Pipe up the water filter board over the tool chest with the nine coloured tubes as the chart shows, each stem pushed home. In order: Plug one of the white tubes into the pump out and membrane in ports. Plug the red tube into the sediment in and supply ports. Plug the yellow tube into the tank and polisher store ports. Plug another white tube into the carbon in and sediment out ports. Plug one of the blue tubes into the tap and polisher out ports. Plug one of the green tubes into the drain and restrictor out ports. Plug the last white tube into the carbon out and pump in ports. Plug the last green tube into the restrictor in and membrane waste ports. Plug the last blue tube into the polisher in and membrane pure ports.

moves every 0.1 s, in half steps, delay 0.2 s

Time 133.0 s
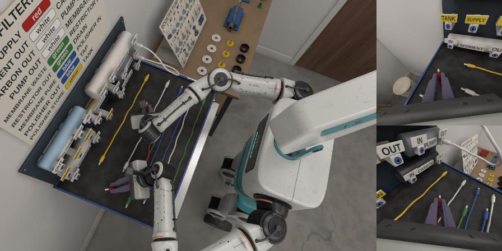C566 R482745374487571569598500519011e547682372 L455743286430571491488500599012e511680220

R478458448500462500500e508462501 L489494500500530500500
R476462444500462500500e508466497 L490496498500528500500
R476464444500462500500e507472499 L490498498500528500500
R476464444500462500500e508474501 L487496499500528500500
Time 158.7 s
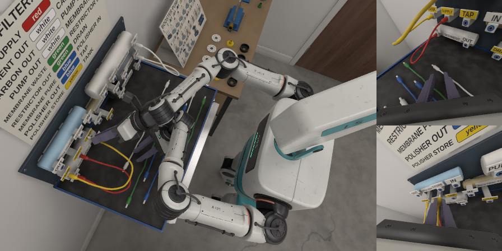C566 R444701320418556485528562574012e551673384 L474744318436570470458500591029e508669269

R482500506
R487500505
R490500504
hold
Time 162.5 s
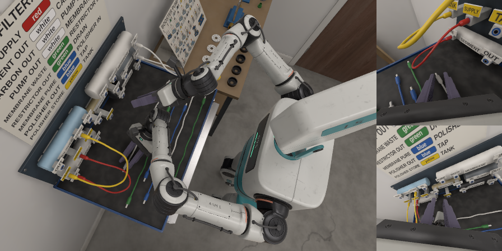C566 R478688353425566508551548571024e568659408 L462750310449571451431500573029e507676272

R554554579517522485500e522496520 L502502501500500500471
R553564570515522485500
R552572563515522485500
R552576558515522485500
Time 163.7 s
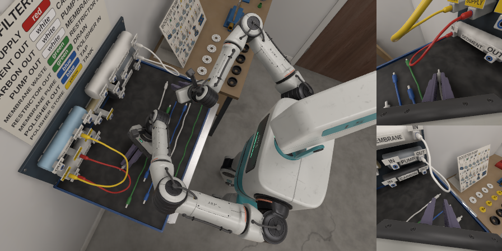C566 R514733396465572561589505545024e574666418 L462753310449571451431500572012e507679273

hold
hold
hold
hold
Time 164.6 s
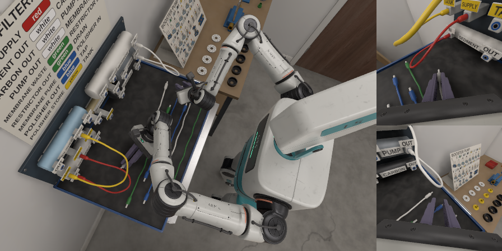C566 R517738400472571565591500540024e573668418 L463750310445571455437500578012e506676270

L507494503500534500500e500476459
L507494503500534500500
R496502494 L508494501501534498500
R472512469500508500500e462494456 L507494503501534498500
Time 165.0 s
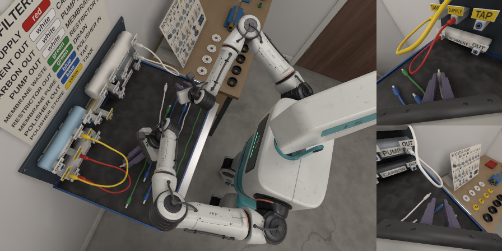C566 R517738400472571565591500540024e573667418 L464747311435570470458500591012e506671261

R447522441500518500500e431494415 L507494503500532500500
R434526429500520500500 L508494501500532500500
R439526433500518500500 L508494501500532500500
R465516459499510502500 L506496502500520500500
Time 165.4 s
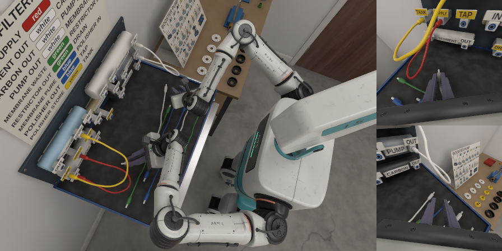C566 R511741393476571567594500534024e564667408 L466746311430571488483500599012e506668251

R488504486
hold
hold
R500500500500500500500
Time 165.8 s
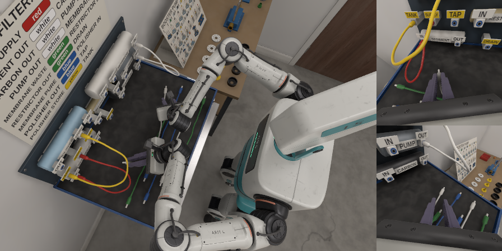C566 R503744384482571569597500526024e556671396 L467745312429571499498499600012e507667244

hold
hold
hold
R498506521500512500500
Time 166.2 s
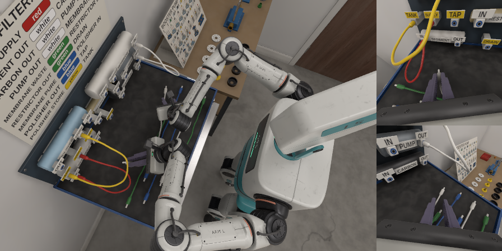C566 R503744384482571568597500526024e556671396 L467745312429571499498500600012e507667244

R496510542500526500500
R495512548500530500500
R494512545500530500500
R494510545500530500500
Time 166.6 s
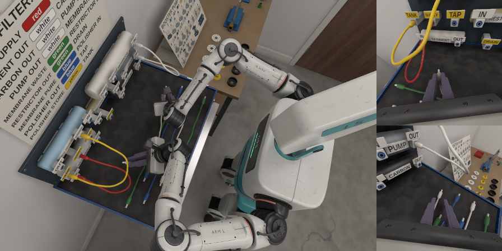C566 R502746390491571570599500513024e555673396 L467745312429571499498500600012e507667244

R495512543500526500500
R497526527500516500500
R499536508e494516493
R498526499
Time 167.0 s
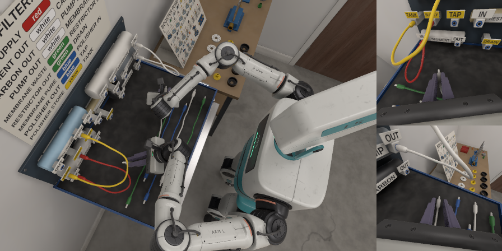C566 R501749399506571570600500492024e554678396 L467745312429571499498500600012e507667244

R501508498
hold
hold
hold
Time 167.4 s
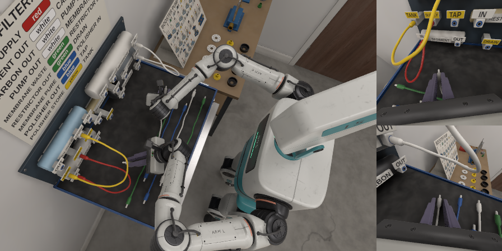C566 R501753400506571571600500491024e553680395 L467745312429571499498500600012e507667244

R501502498500500500476
hold
hold
hold
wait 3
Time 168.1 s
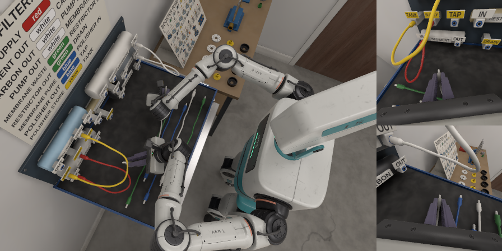C566 R501753400506570571600500491012e553680395 L467745312429571499498500600012e507667244

hold
R501474492498486499500 L504496502500506500500
R502446484498472499500 L506494502500510500500
R500442480500466500500 L506492502500510500500
R492458482500464500500 L505492504500510500500
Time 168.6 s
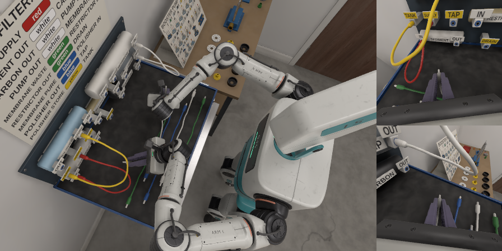C566 R501749398501571571600500499012e554678396 L467745312429571501501500600012e507667244

R485476483500464500500 L501494507500510500500
R483484484500464500500 L501494507500510500500
R482488482500462500500 L501492507500510500500
R480490481500462500500e517480516 L499490508500510500500
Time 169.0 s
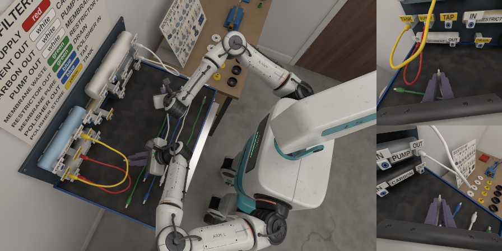C566 R499741394481571568596500527012e559670401 L468743313429571506508500600012e508666241

R480490481500462500500 L498490510500510500500
R482490482500462500500 L495490511500510500500
R482490482498462499500 L493490512500510500500
R482488482498462499500 L493490512500510500500
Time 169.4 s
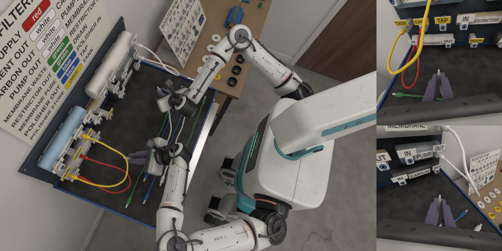C566 R495738390462571560584500554012e563666405 L468741315430571511516500599012e509665238

R480490481500462500500 L493490512500510500500
R480490481500462500500 L490490513500510500500
R482490482500462500500 L489488515500510500500
R480490481499462502500 L489488515500510500500
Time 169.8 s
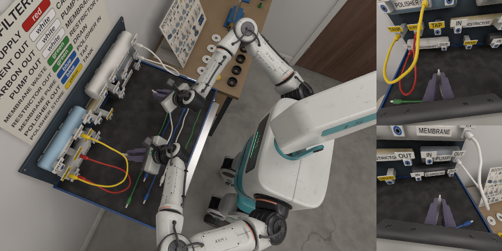C566 R491736386447571546565500576012e568664412 L466739318431571517524500597012e509665236

R468496478499464502500 L489488515500510500500
R454506476500468500500e502506505 L488488514502510501500
R436518482500480500500e478514484 L488490514502510501500
R425528488e462524471 L490490513500510500500
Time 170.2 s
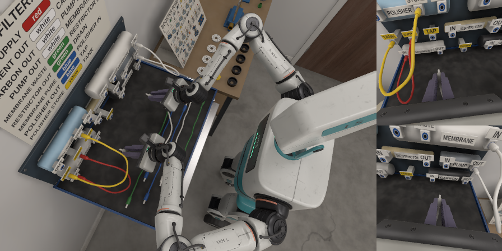C566 R485735381435571529541500591012e573665417 L464736321433571522531500595012e510664235

R431528499 L494494508
R447520508 L497498503
R471510507
R492502503
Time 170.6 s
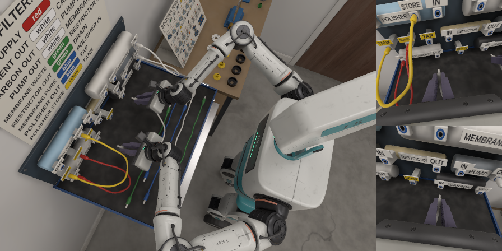C566 R469740380434571525536500593012e567669412 L462735323434571526536500593012e510664235

hold
hold
hold
R484500506
R471498512
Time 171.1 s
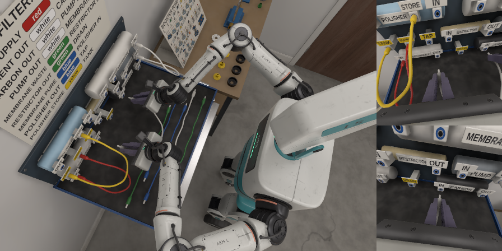C566 R467741380434571525536500593012e565671411 L462735323434571526536500593012e510664235

R474498511
R482500508
R488500504
R490500502
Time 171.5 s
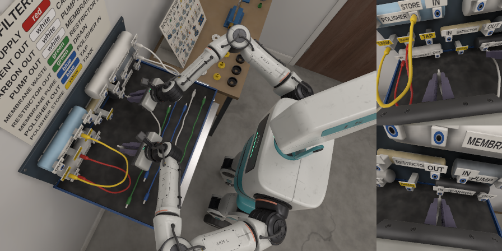C566 R463741382434571525536500593012e564672410 L462735323434571526536500593012e510664235

hold
hold
hold
R485496509501500503500
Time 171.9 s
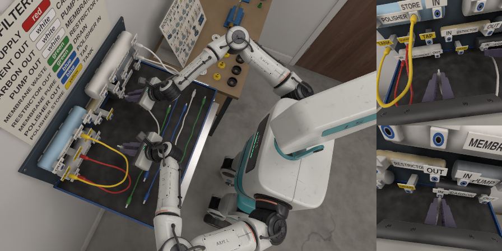C566 R461741383434571525536500593012e563672409 L462735323434571526536500593012e510664235

R473494517502500505500
R461492527504500510500
R455490531504500512500
R451488534
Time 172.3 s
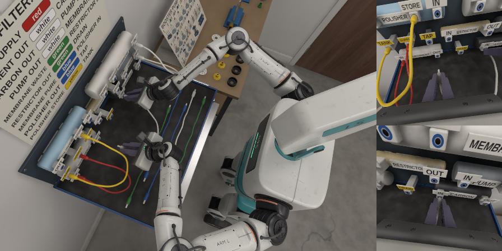C566 R460741383434571525535500593012e563673409 L462734323434570526536500593012e510664235

R457488530506502511500
R473492519505502509500
R490496509503502503500e501492498
R497498503501502503500e501492498
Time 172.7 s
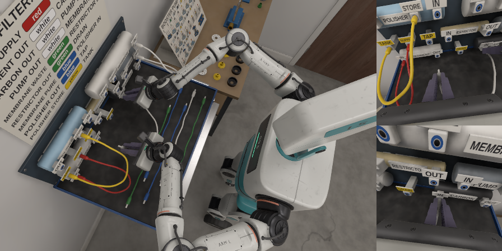C566 R458741384434571525535500594012e562674408 L463734323434570526536500593012e510664235

R500500500501502503500
R500500500
R500500500500500500500
hold
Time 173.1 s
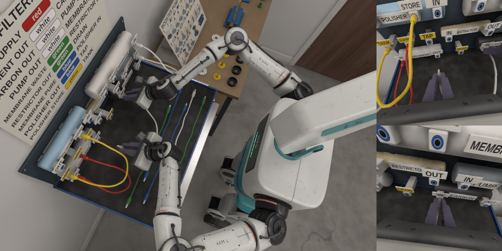C566 R458741384434571525536500593012e562673408 L462735323434571526536500593012e510664235

hold
R500500500500500500512
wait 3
R505496498 L497502501
R529476488 L479510509e496500514
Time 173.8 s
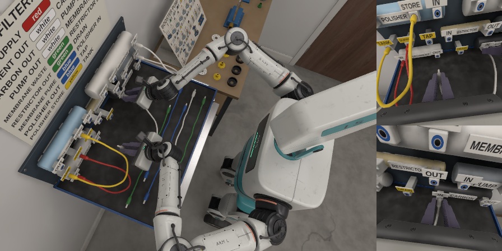C566 R458741384434571525536500593024e562673408 L462735323434571526536500593012e510664235

R554454479 L458520517
R572444474 L453522519
R582446469499502497500 L456520516
R591456473499508497500e534454512 L459514515
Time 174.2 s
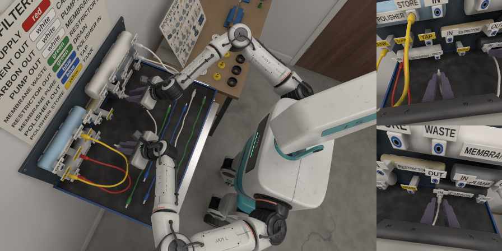C566 R465735381434570525536500593024e565669411 L457737325434571525536500593012e509664237

R595470481501516498500 L466512514
R582494500501526498500 L480506507
R567516515500534500500 L493502501
R559530520501538498500
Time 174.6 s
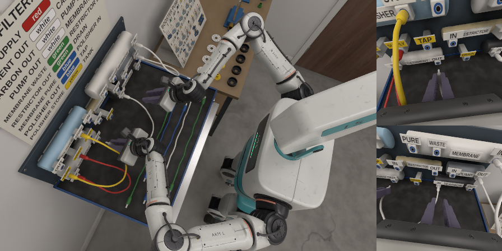C566 R484726376436571529541500591024e572659413 L448741329434571525536500593012e507668242

R554532520501540498503
R554530522501540498500
R555530523500538500500
R554530522500538500500
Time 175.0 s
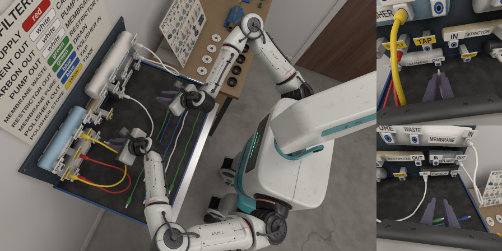C566 R498731380446571546565500576024e570659411 L447741329434571526536500593012e507668242

R554530522501538498500e483508484
R554530522501538498500
R554530522500538500500
R554530522500538500500e489512491
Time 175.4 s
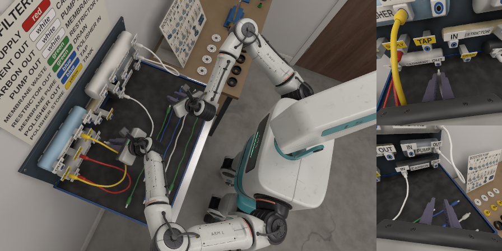C566 R510737385462571559584500554027e566661407 L447741329434571526536500593012e507668242

R551528519501534498500e492494484
R530516510501520498500e495488485
R509504504500508500500
hold
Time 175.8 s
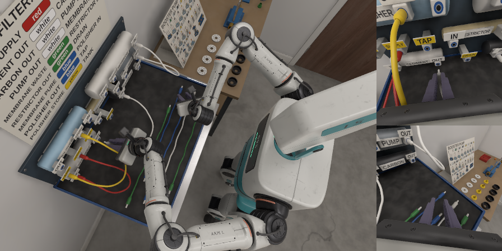C566 R522744389480571568596500529027e564663405 L447741329434571526536500593012e507668242

hold
hold
L486500507
L471500512
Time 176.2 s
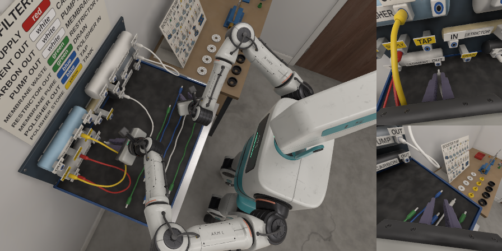C566 R523744390482571569597500525027e564662404 L447741329434571526536500593012e507668242

L474500511
L482500508
L487500505
L490500504
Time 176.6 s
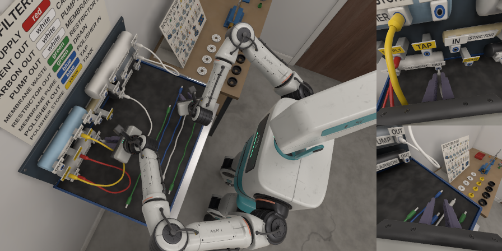C566 R523744390482571568597500526027e564662404 L442741331434571525536500593012e506669245

hold
hold
hold
L483498504501502503500
L471494507502502505500
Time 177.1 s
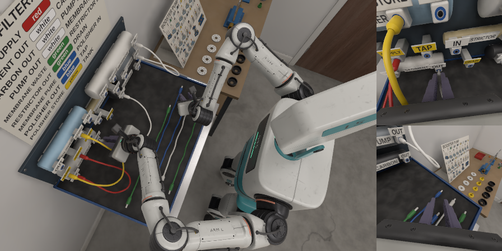C566 R523744390482571568597500526027e564662404 L441741331434571525536500593012e506670246

L458492508503502508500
L450490510502500510500
L446488510504500510500
L449490509
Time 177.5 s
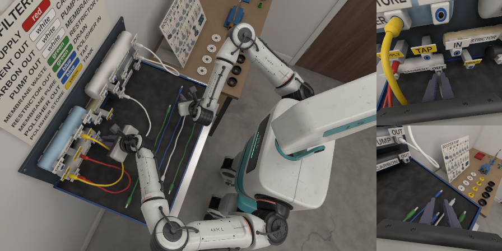C566 R523744390482570569597500526027e564662404 L440741332434571527537500593012e506671246

L470492505501498507500
L487496501500496504500e502492505
L496500500501496503500
L498500499
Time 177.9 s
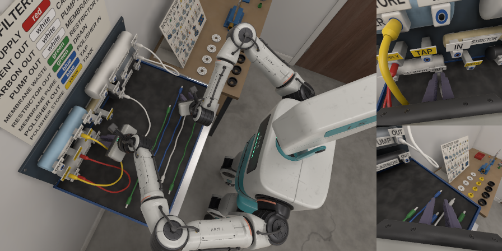C566 R523744390482570569597500526027e564662404 L439741332435571526537500593012e506671247

L500500500500500500500
hold
hold
L500500500500500500512
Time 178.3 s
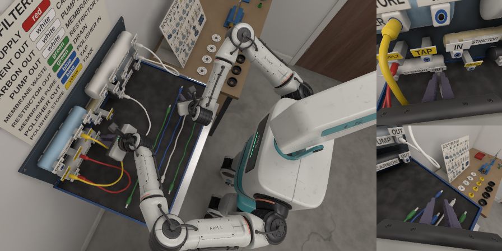C566 R523744390482571568597500526027e564662404 L439741332434571526536500593012e506670248

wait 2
L500500500
L503496497
L526476489
L554454479
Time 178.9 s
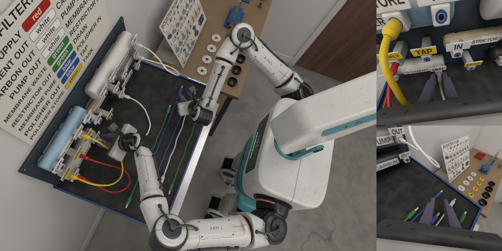C566 R523744390482571568597500526027e564662404 L439741332434571525536500593024e506670247

L574444473
R499500502500502500500 L583446467
R494504515500512500500 L588456461498494499500e525460461
R488510528500522500500 L588470455498486499500e523462475
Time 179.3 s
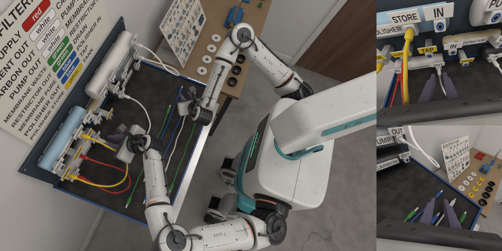C566 R523744390482571568597500526027e564662404 L449732328434571526536500593024e509664240

R488512534500526500500 L582492450498474499500e514472493
R487510536500528500500 L572512448501466498500e505482513
R485510535500528500500 L565524449501462498500
R487514531500526500500 L559526447498460499500
